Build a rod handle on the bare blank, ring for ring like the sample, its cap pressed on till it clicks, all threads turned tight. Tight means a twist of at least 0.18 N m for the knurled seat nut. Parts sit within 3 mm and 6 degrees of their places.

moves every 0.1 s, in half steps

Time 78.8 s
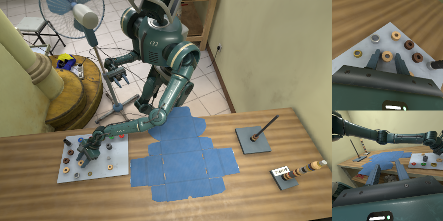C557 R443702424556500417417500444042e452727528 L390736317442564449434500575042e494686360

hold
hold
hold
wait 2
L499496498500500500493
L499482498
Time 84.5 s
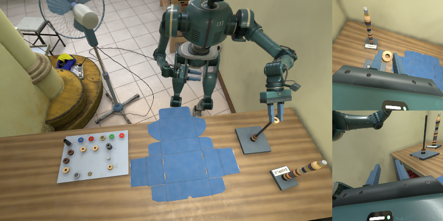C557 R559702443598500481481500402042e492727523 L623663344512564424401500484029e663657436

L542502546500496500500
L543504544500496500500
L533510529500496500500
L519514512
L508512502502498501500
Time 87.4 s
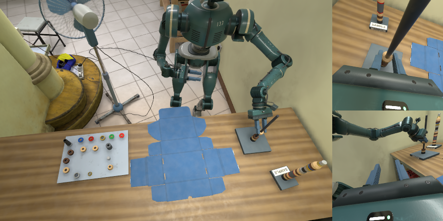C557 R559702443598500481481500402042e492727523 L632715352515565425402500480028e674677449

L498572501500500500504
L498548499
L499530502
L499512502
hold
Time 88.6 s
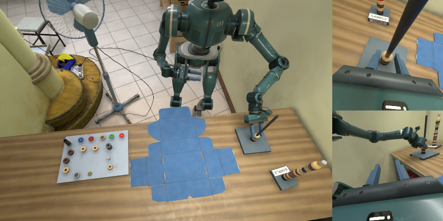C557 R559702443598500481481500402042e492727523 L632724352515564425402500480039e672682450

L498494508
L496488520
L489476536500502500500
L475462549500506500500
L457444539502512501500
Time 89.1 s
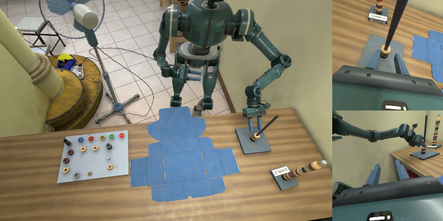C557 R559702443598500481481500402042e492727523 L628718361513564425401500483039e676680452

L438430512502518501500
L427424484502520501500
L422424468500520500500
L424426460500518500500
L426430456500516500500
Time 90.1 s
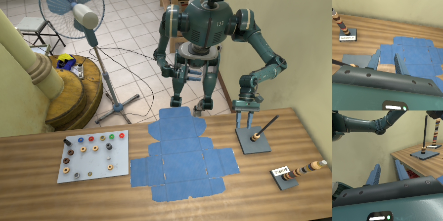C557 R559702443598500481481500402042e492727523 L595685345496565424400500506039e655668433

L492492493
hold
hold
hold
B501499497
B503495487
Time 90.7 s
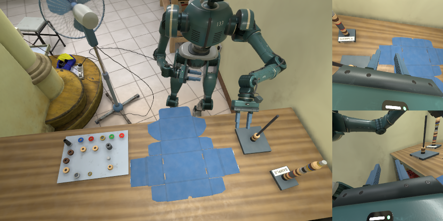C557 R558702443598500480480500402042e492727523 L593685344496564424400500506039e653668432

B505491474
L496500499500502500500 B507486460
B510481448
L500500500500500500500 B512477438
B513475430
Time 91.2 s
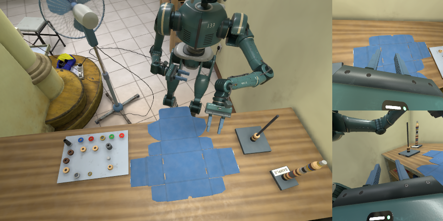C557 R535702442593500463463500407042e485727532 L552685339481564426403500524039e631668416

B513474426
B513473424
B513472423
B512474427
B512476433
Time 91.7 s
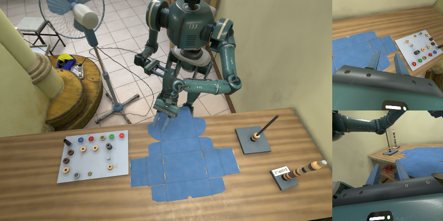C557 R501702449580500439439500420042e477727549 L489685345462564434413500550039e585668398

B510479441
B509483452
B507488464
B504493478
B501497491
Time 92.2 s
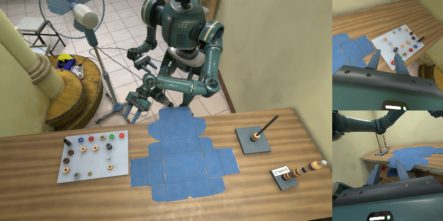C557 R484702456570500429429500430042e474727559 L458685354453564439421500561039e557668393

hold
hold
hold
hold
hold
hold
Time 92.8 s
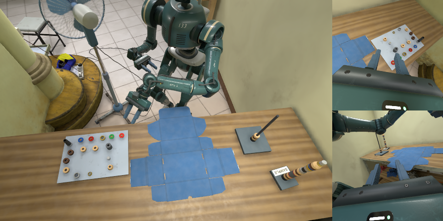C557 R485702456570500429429500430042e474727559 L459685354453564439421500561039e557668393

L494514502
L487530504
L475552506500502500500
L465570509500506500500
L459584511500508500500
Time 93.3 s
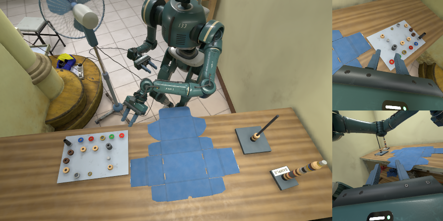C557 R485702456570500429429500430042e474727559 L454695356452564440422500563039e554672395

L457592509500508500500
L457594509500510500500
L457594509500512500500
L462588506500510500500
L467578502500508500500
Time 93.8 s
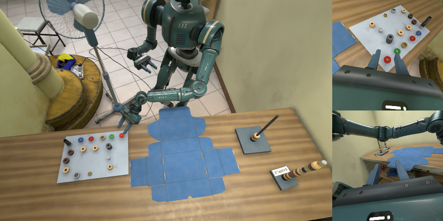C557 R485702456570500429429500430042e474727559 L442721357447565445428500569039e546681401

L479558498500506500500
L487540498
L495518497
hold
hold
hold
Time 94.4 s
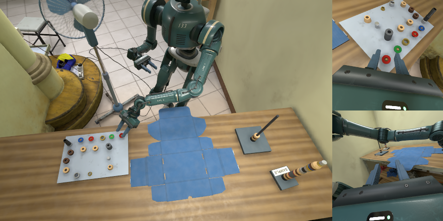C557 R485702456570500429429500430042e474727559 L439728357446565446430500571039e542684403

hold
L502500499
hold
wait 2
L499510503
L497520503
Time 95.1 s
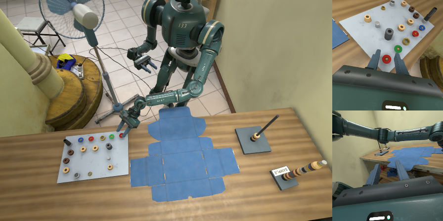C557 R485702456570500429429500430042e474727559 L440729357446565446429500571039e542685403

L497528503
L498530501
L500526500
L498516501
L498508501
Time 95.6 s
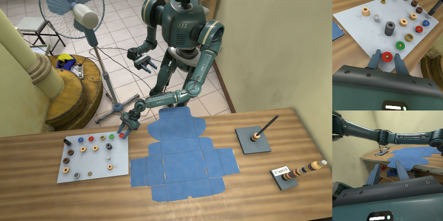C557 R485702456570500429429500430042e474727559 L439735357446565446429500571039e540687405

hold
hold
L502500499500502500483
hold
hold
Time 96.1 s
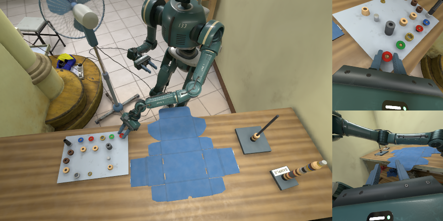C557 R485702456570500429429500430042e474727559 L439736357446565447430500572029e541687405

hold
L498496501
L500482500500500500493
L500462500500498500500
L508436498500496500500
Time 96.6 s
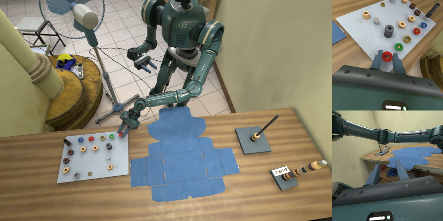C557 R485702456570500429429500430042e474727559 L439730358446565446430500571029e541686404

L514414498502494499500
L527400494505490496500
L537396493506486494500
L547396490505484494500
L553400490503484497500
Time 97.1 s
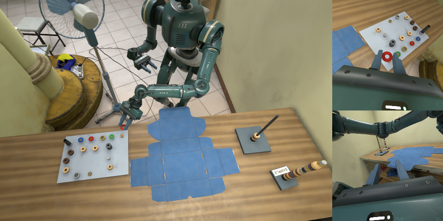C557 R485702456570500429429500430042e474727559 L448704356454568443422500563029e547675398

L557402489500484500500
L561402487498484501500
L565404486497484503500
L567406486495486504500
L565412486495488504500
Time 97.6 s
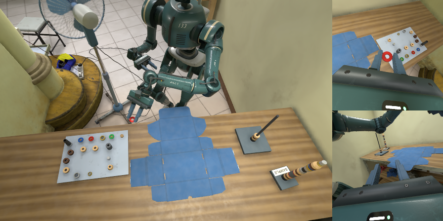C557 R485702456570500429429500430042e474727559 L465679353460565436415500552029e557666393

L558420486496490501500
L545440490
L529462493
L514482498
hold
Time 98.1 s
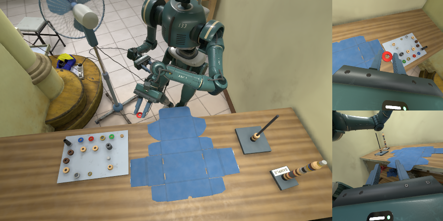C557 R485702456570500429429500430042e474727559 L473667351462565434413500550029e564660391

hold
hold
B499501503
B497505513
B495510527
B492515540
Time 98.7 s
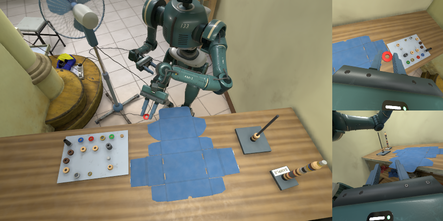C557 R490702453574500433433500426042e475727557 L485667348466564432411500545029e570660392

B489519552
B486522562
B484524570
B483526575
L500500500 B483527577
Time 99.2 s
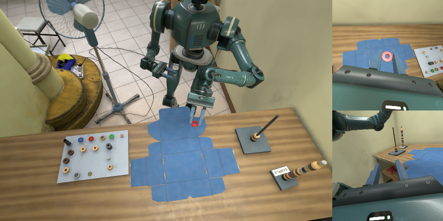C557 R521702444588500453453500412042e480727541 L541668340483564425402500522029e611660403

B484527576
B484525572
B485523566
B487520558
B490516547
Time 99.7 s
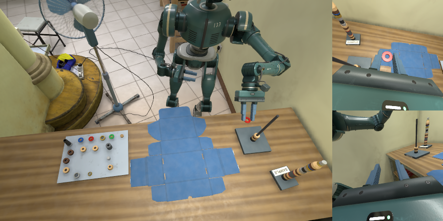C557 R553702442597500475475500403042e490727526 L598668346501564423400500498029e652660425

B493512534
B496507519
hold
hold
hold
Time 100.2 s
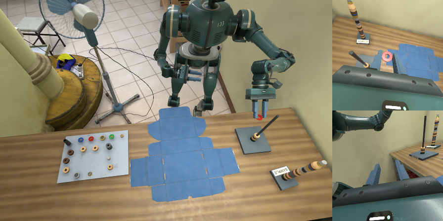C557 R559702443598500480480500402042e493727523 L608668349505564424400500493029e661660433

hold
hold
hold
hold
L515494505
L533488510500498500500
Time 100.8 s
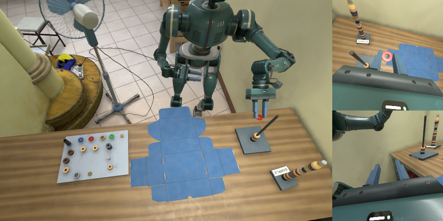C557 R559702443598500480480500402042e493727523 L608668349505564424400500493029e662660433

L558482517500494500500
L577480523500490500500
L588486520500486500500
L585498515500484500500
L560512503500488500500
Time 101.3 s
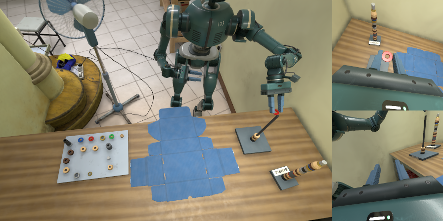C557 R559702443598500480480500402042e493727523 L628664354513564424401500483029e673659441

L531522493500494500500
L511518493
hold
hold
hold
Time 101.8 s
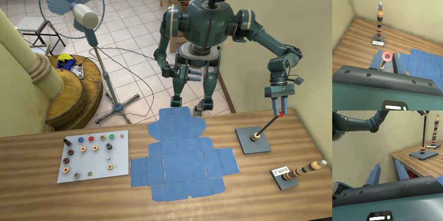C557 R559702443598500480480500402042e493727523 L632667353515564425402500481029e675660442

L501500498
hold
L499502498
L497504497
L497510497
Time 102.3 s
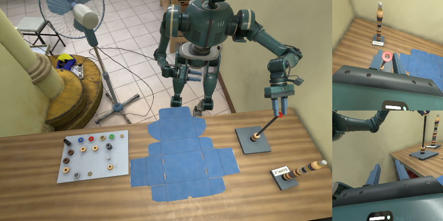C557 R559702443598500480480500402042e493727523 L632667353515564425402500481029e674660442

L499514498
L500524500
L500538500
L500562500
L501586498
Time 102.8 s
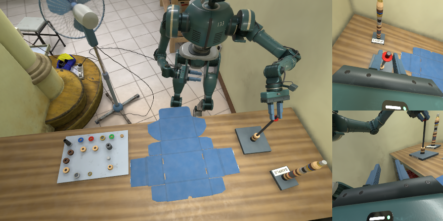C557 R559702443598500480480500402042e493727523 L632678352515564425402500481029e675664443

L500604500
L500612500
L500616500
L500616500
L500608500
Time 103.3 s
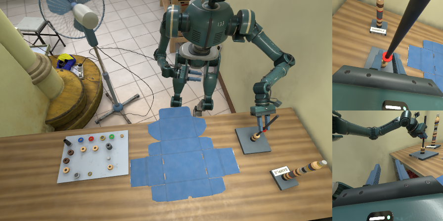C557 R559702443598500480480500402042e493727523 L632705352515564425402500481027e676675447

L499596502
L501574502
L500548500
L500524500
hold
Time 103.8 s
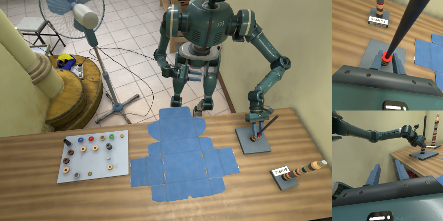C557 R559702443598500480480500402042e493727523 L632721352515564424402500481027e674681449

hold
hold
hold
L500500500500500500500
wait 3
L500500500500500500512
hold
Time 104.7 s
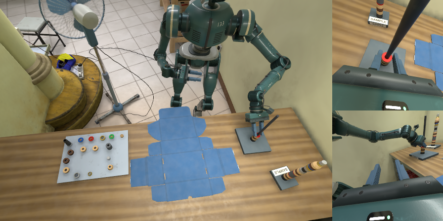C557 R559702443598500480480500402042e493727523 L632721352515563424402500481034e675681449

hold
hold
L499498504
L497494518502500499500
L490484535504500499500
